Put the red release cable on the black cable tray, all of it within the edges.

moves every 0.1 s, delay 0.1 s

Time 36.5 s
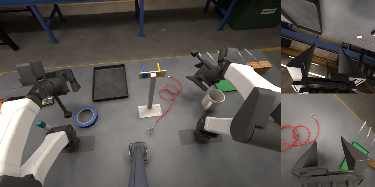C558 R567631366481580557557461573075 L417628341503563577401510495075

hold
R498498500500497498500
R496496499501492496494
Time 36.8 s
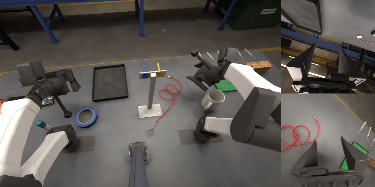C558 R567631366481580557556461573075 L417628341503563577401510495075

R493492498501484490500
R488489497502474485496
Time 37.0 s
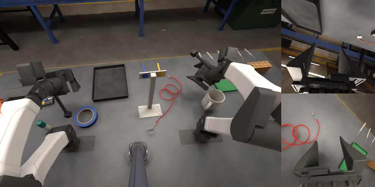C558 R566630365481581556549459577069 L417628341503563577401510495075

R484488494503464479500
R481490490505457476496
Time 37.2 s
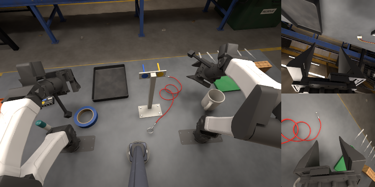C558 R563628365479582553529453584065 L417628341503563577401510495075

R481494486506451473500
R481499483506446471496
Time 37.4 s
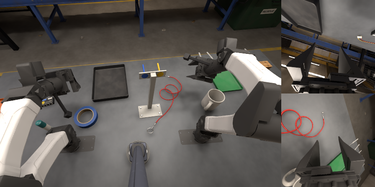C558 R560626362478584550497448586061 L417628341503563577401510495075

R482503482507443471500
R483507481507441471496
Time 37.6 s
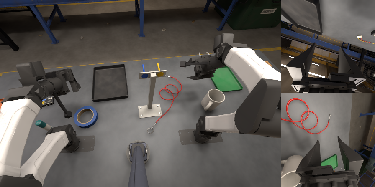C558 R557627359477586545461449577057 L417628341503563577401510495075

R484509481508439472500
R485512482508438472496
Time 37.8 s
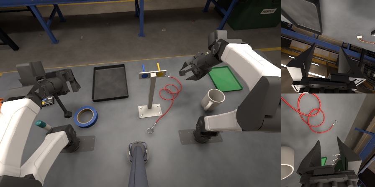C558 R554628356476588540429456555053 L417628341503563577401510495075

R487513483509439474500
R488515484509440475500
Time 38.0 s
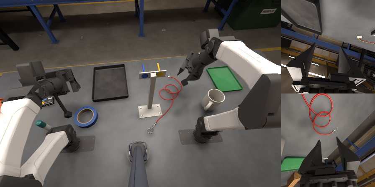C558 R551631353477591535408467523049 L417628341503563577401510495075

R489515485508443477500
R490517485507446479500
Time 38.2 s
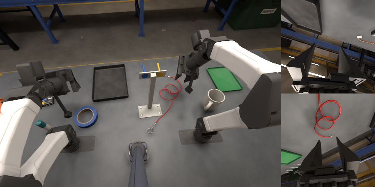C558 R550632351477591533403477497049 L417628341503563577401510495075

R491520485506453482500
R492522486504461486500
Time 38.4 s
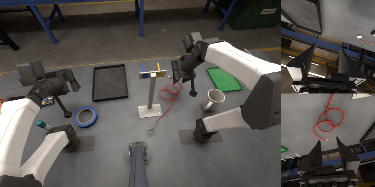C558 R548635349478593530407489466049 L417628341503563577401510495075

R494520489503473490500
R495515492
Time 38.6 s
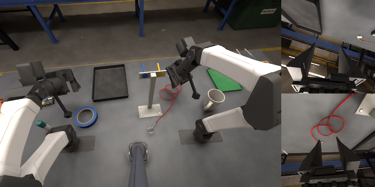C558 R546639347479594528416497446049 L417628341503563577401510495075

R496510496
R498505498
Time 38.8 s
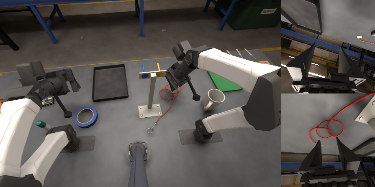C558 R545642345480594527420500440049 L417628341503563577401510495075

hold
hold
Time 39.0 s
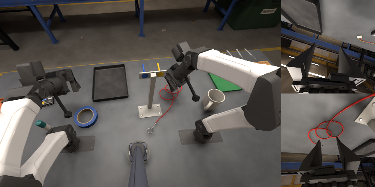C558 R545642345480594527420500440049 L417628341503563577401510495075

R499500501501499499460
R494492504501499499460
R489484509500498500460
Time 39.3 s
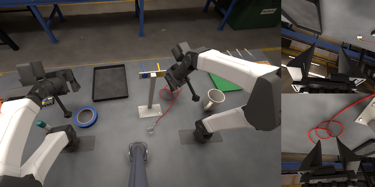C558 R545642345480594527420501439031 L417628341503563577401510495075

R485483513500493500481
R485488515500487500500
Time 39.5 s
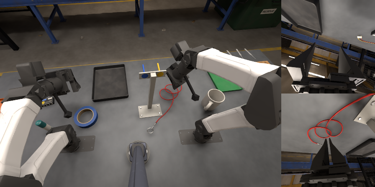C558 R543639347480594526421501438000 L417628341503563577401510495075

R485496515500482500500
R484500515500479500500
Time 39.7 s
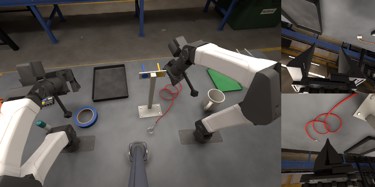C558 R541637349479594526425501434000 L417628341503563577401510495075

R482501515500478500500
R481501514500477500500 L502500501
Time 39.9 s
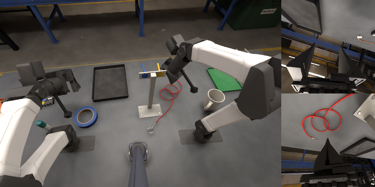C558 R538637352475594522435501424000 L417628341503563577401510495075

R481501514500477500500 L510499504499504501500
R482501513500477500500 L521497508498508502494
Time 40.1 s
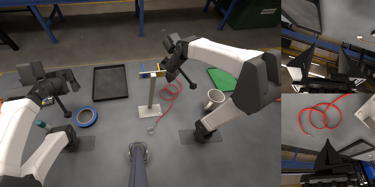C558 R535637354472594519446501416000 L417628341503564577401510495075

R484501512500479500500 L539493515496516504500
R485503511500481500500 L554491522495523506495
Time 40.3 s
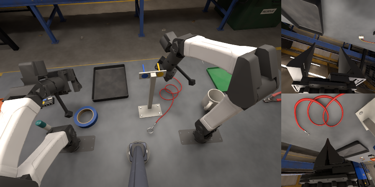C558 R533638356471594516455501411000 L420628342505565576400509499071

R485507512500487500500 L564490526494530508500
R485510512500493500536 L568493526492535509496
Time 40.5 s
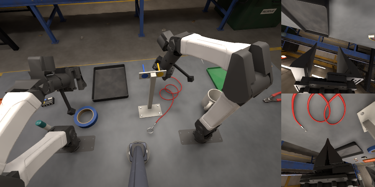C558 R530638359469594512468501405000 L431626346515567572401505515066

R488509509 L569495524492540510500
L569496523493543510496
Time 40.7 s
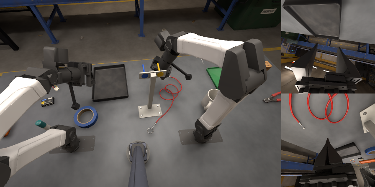C558 R528640361469594511470501405018 L443625350526572565407501536062

R496501503500499501500 L568499521494545509500
R498498502 L567501521494546509496
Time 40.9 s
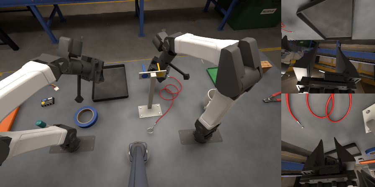C558 R527641361469594511471501404036 L454624354537576554419498558058

R500489500 L567505521494546508500
R504479498 L568508520495546507496
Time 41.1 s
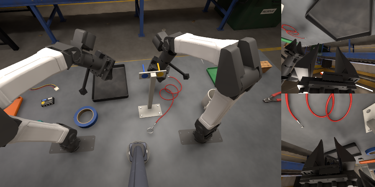C558 R527640362468594511471501404036 L465624357546579541437496578054

R510466497 L568513519496545506500
R517457496500501500509 L568516517496544505500
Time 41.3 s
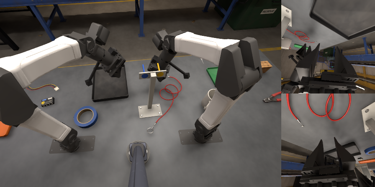C558 R527638361469594510471501404036 L474624360550581530454496589050

R527455493501508501500 L567523515496542504500
R536458488501515501512 L565529512496538503500
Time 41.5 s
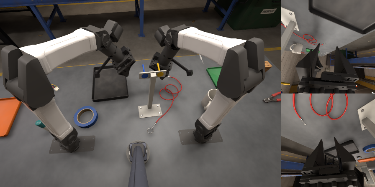C558 R531630360469595510470501405045 L489627364554584511485497599050

R546462483500521501500 L562535509497532502500
R552464481500523501509 L557537507497526501500
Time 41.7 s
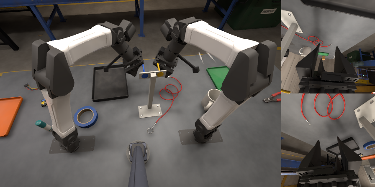C558 R537623358470594514461501408055 L499632367553585498507498600050

R555465479500525501500 L546534504498516501500
R555465479500525501508 L534528502
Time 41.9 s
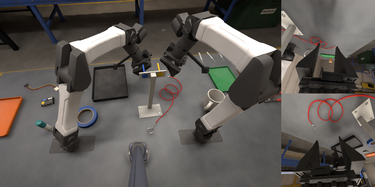C558 R546617355471594518449501414064 L509637368552585489521499598050

R550468479500523501500 L519518499
R545471481500521500503 L510509498499502500500
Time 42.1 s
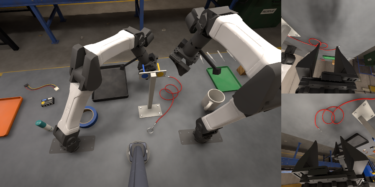C558 R556612351474594522437500423072 L514642368551585487524500597050

R535478485500517500500
R524484489500513500500
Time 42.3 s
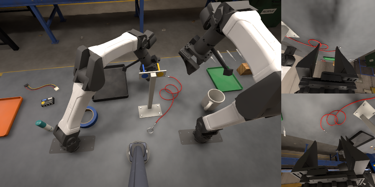C558 R563607348477594525428500431075 L515643368551585486525500597050

R514490493
hold
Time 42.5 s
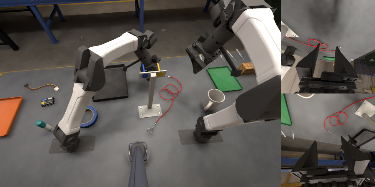C558 R567605347478594526423500436075 L515643368551585487525500597050

hold
hold
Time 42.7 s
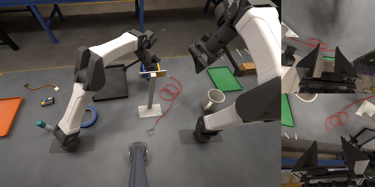C558 R567604346479594526422500437075 L515643368551585487525500597050

R493498499501501500497 L491495500
R484501498501501500490 L479488501
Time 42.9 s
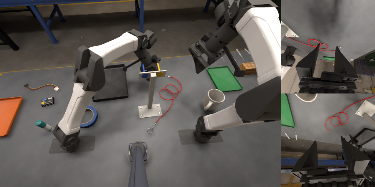C558 R567604346479594526422500437075 L515643368551585487525500597050

R476512496 L468480500
R470527493500501499493 L460474501
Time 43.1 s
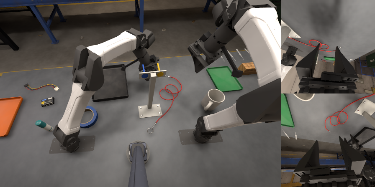C558 R563605346479594527422500437065 L510641368551585486526501597050

R471540492 L455470502
R473547493500501499492 L455470502
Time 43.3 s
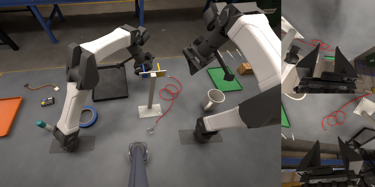C558 R558611345479594527422500438058 L503636369551585486526501597050

R475550496 L461474501
R476551498 L470481499
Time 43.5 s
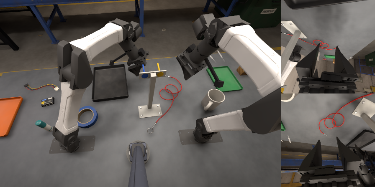C558 R554620344480594527421501438050 L495631370551585487525500597050

R478551501500501500500 L482489498
R481550503501502500500 L491494498
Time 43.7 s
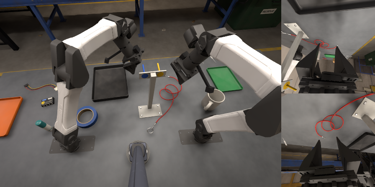C558 R550628344480594527421501438050 L492629370551585486526500597050

R485542505
R489532504500501499497
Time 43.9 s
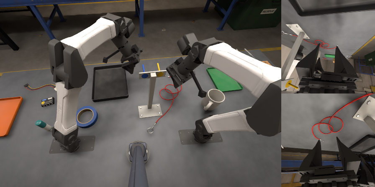C558 R547636345480594528421501439050 L491629370551585486526501597050

R494519503499500499497
R497510501
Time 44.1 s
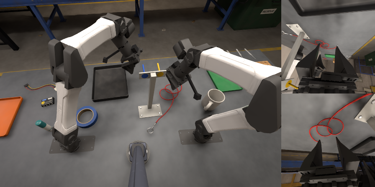C558 R545640346480594528421501439047 L491629370551585486526501597050

R499505500500500500500
hold
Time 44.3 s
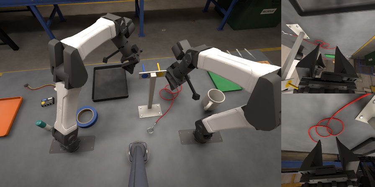C558 R545640346480594528421501439047 L491629370551585486526501597050

hold
hold
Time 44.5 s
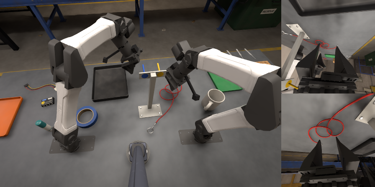C558 R545641346480594528421501439047 L491629370551585486526501597050

R497509503
R495518506
R492525509499500500500
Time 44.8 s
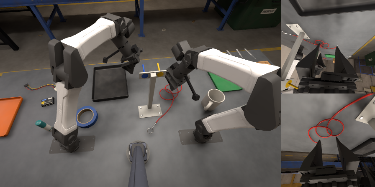C558 R545642347480594528421501439047 L491629370551585486526501597050

R491529509
R490530509
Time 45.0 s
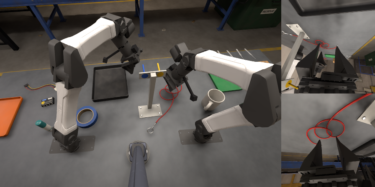C558 R543646348480594528421501439047 L491629370551585486526501597050

R489531508500500501500
R491529507
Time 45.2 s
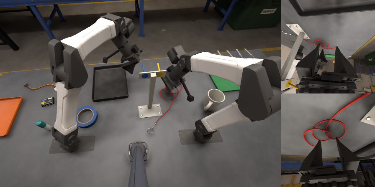C558 R541651350480594528421501439047 L491629370551585486526501597050

R493525506
R496516503
